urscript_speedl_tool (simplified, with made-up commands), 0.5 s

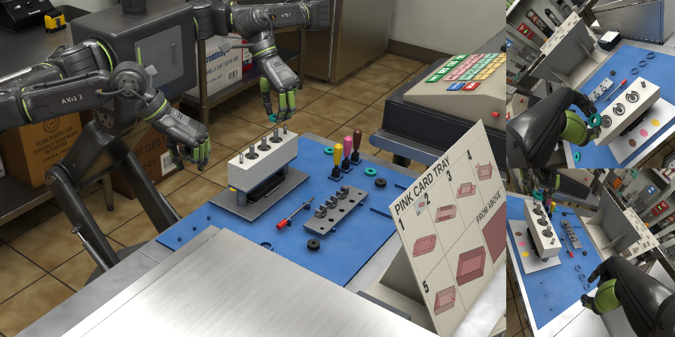R -126 688 1067, 0 100 0, 100 0 -5, 15, tips 15 26 124, 15 68 125, 6 44 74, -10 40 66, -22 39 60. L 58 698 1313, 0 100 1, -66 -1 75, 24, tips 15 -26 124, 24 -65 125, 6 -65 125, -10 -42 57, -22 -42 51. Base. Camera 908, 0 55 84, 100 0 0

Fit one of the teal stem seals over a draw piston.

right: speedl(in_tool([-0.001, 0.000, 0.000, 0.00, 0.00, 0.00]), a=5)
right: rq_move(216)
right: set_thumb([0.000, 0.000, 0.000])
right: set_index([0.000, 0.000, 0.000])
right: set_middle([0.000, 0.000, 0.000])
right: set_ring([0.000, 0.000, 0.000])
right: set_little([0.000, 0.000, 0.000])
left: speedl(in_tool([0.173, -0.046, 0.004, 0.01, 0.01, -0.04]), a=5)
left: rq_move(230)
left: set_thumb([0.000, 0.000, 0.000])
left: set_index([0.000, 0.000, 0.000])
left: set_middle([0.000, 0.000, 0.000])
left: set_ring([0.000, 0.000, 0.000])
left: set_little([0.000, 0.000, 0.000])
set_base([0.000, 0.000, 0.000])
